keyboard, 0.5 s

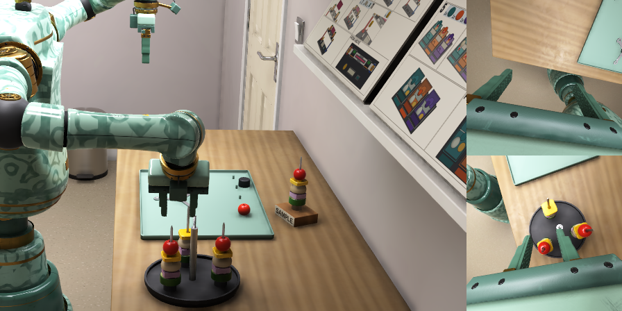R -75 598 1339, -2 89 45, 100 -1 5, 44. L -227 468 2125, 0 100 0, 12 0 -99, 110. Base. Camera 771, 2 34 94, 100 -5 0

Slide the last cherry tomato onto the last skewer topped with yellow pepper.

R> d42 r1 w107 e24
